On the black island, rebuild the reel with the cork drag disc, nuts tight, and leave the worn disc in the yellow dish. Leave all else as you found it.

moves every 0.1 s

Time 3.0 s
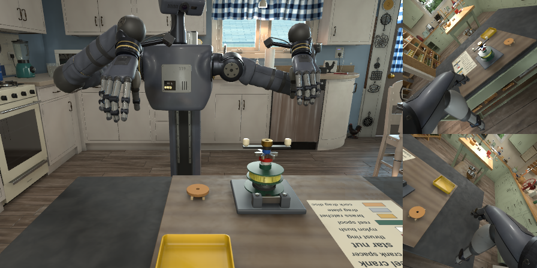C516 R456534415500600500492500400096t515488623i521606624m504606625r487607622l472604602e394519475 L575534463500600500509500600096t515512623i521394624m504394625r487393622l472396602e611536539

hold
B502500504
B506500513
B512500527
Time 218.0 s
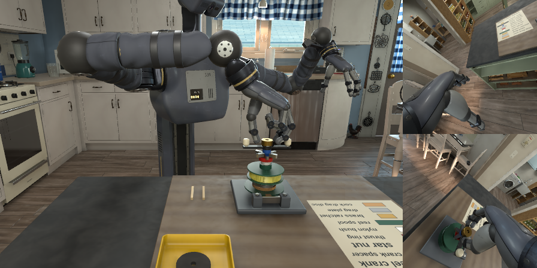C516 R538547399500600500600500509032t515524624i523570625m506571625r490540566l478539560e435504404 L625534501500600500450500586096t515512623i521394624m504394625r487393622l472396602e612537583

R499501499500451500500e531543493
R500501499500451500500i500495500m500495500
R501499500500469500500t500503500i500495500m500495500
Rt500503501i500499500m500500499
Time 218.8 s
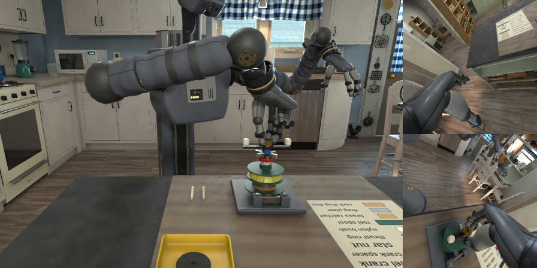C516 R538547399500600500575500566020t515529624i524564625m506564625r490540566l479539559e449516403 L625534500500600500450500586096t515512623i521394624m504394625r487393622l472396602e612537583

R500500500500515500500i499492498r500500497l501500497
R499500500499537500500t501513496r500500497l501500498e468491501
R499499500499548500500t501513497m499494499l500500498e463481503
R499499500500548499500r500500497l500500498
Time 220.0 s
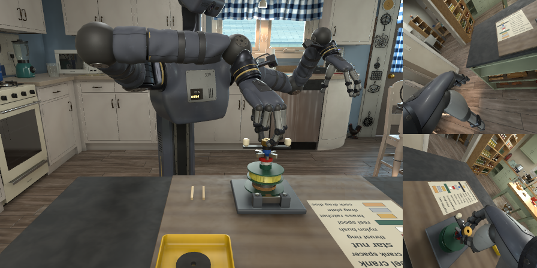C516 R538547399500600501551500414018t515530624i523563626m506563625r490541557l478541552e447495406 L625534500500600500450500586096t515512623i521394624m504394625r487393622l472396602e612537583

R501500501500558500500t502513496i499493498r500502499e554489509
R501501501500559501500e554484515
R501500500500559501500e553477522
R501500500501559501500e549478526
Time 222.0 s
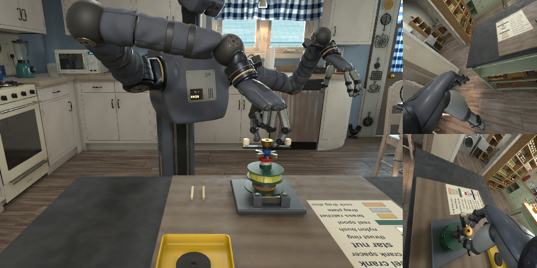C516 R538547400499600499581500441032t514523624i524570625m506570625r490541565l478539558e438485409 L625534500500600500450500586096t515512623i521394624m504394625r487393622l472396602e612537583

R500500499501461499500
R500501498500461500500e492534490
R500500498500459500500e501548487
R499501499501458500500e509553488
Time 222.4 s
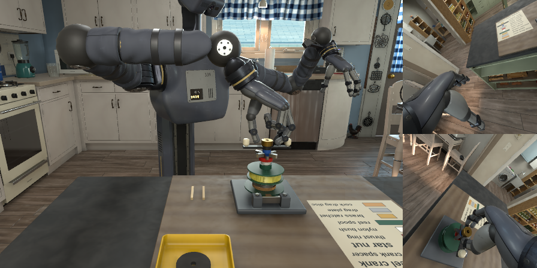C516 R538547400500600499600500498032t514523624i524570625m506570625r490541566l479539559e435500405 L625534501500600500450500586096t515512623i521394624m504394625r487393622l472396602e612537583

R499501498500455500500t501504500i500495500m501495500e522550491
R500501499500449500500
R501500500500455500500i500495500m500495500
R501499501500476500500t500503501i500495500m500495500
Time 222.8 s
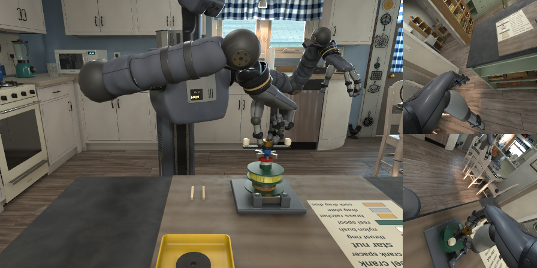C516 R538547399500600500579500562024t515527624i524566626m507566625r490541566l479539559e447515402 L625534500500600500450500586096t515512623i521394624m504394625r487393622l472396602e612537583

Ri500494500m500495500
Rt500498500i500499500m500495500
Rt501504499i499498499m500498499
R499501499500511500500t501511497i499495498m500495497r500500497l500500498
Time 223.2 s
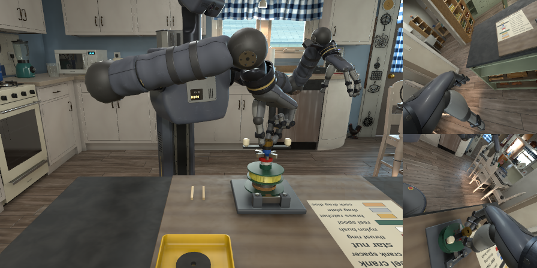C516 R538547399500600500575500566022t515527624i524564626m506563626r490541566l479539559e449515403 L625534501500600500450500586096t515512623i521394624m504394625r487393622l472396602e612537583

R499501499499533500500t501516495i499492497m499493496
R499500500499548500500t501515496l501500497e465486502
R499499500500548499500i498491498m499492497r500500497
R500499500500545499500t503513497l501500498
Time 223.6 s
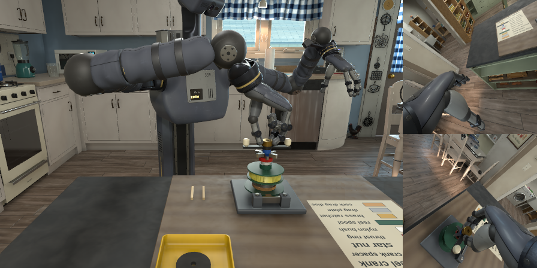C516 R538547399500600500599500513018t514530624i524563625m506563625r491541563l479539556e437511403 L625534501500600500450500586096t515512623i521394624m504394625r487393622l472396602e612537583

R500499500500544500500r499500497l500500498e489478504
R500499500500543500500t503514496r499500497l500500498
R500500501500544500500e509476503
R500500501500546500500i499491497r500501497l500501498
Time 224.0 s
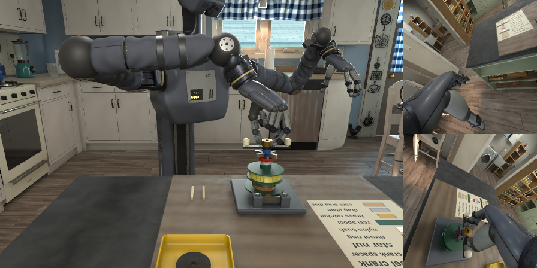C516 R538547399500600500587500450018t514529624i524562626m505562625r490540559l479539554e436501405 L625534501500600500450500586096t515512623i521394624m504394625r487393622l472396602e612537583

R500500501500549500500t503512497i499492498m500493498l500501498
R500500501500553500500t503514496i499491497m500493497r500501498e540482503
R501500501500557500500r500501498l500501499
R501500500500558501500i498491497r500501499l500501499e554489508
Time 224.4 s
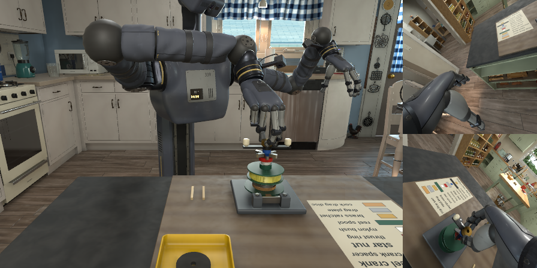C516 R538547399501600500525500403018t514529624i525562626m506562625r490541557l478541552e452494406 L625534500500600500450500586096t515512623i521394624m504394625r487393622l472396602e612537583

R501500501500558501500r500501499e555482515
R501500501500559501500e554468525
R500500500501559501500e551474527
R500500500501559500500e545488524
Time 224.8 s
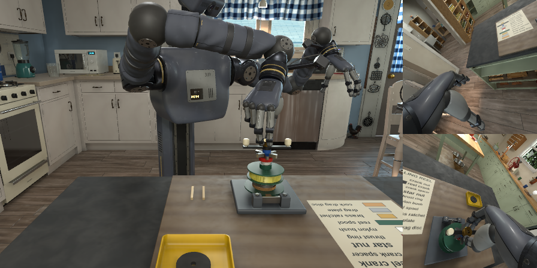C516 R538548399500600500442500419018t512529624i524561625m506563625r490542556l478541551e474485415 L625534501500600500450500586096t515512623i521394624m504394625r487393622l472396602e612537583

R500500500500559500500t507512497i498494498m500494498r500501500e541497522
R500499501500543500500t508513497i498493498m500492498
R500499502500519500500t510514496m500491497
hold
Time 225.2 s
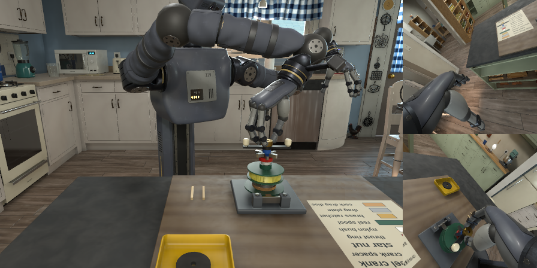C516 R538547399500600500406500467018t512530624i524560625m506565626r490543556l478541551e485485420 L625534500500600500450500586096t515512623i521394624m504394625r487393622l472396602e612537583

Rm500489496
R500499501500500500500
hold
hold
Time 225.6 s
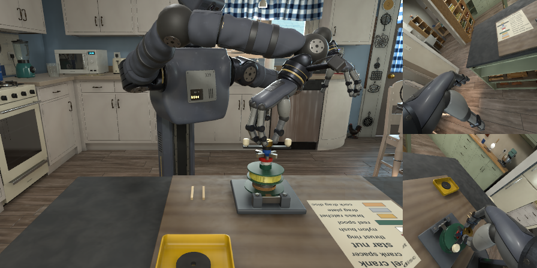C516 R538547398500600499405500468017t516530624i524560625m507564626r490543556l478541551e486485420 L625534500500600500450500586096t515512623i521394624m504394625r487393622l472396602e612537583

hold
Rt503513497
R500499501500500500500
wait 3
R500500502500501500500t503509498i499497499m499493498
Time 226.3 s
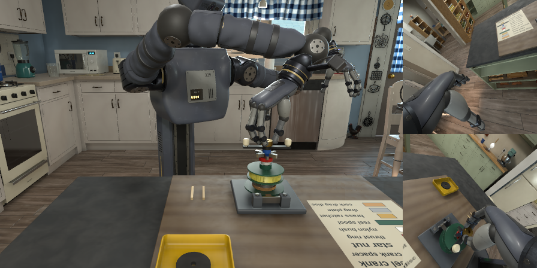C516 R538547398500600499405499469017t515530624i524560625m507564626r490543556l478541551e486485421 L625534500500600500450500586096t515512623i521394624m504394625r487393622l472396602e612537583

R500500503t501502500i500499500m500498500e500496503
R500500503501493499500t500499500i500501500m500501500e498488505
R500500503501484499500t500498500i500502500m500502500
R499500503501480500500t500496500i499503500m500503500
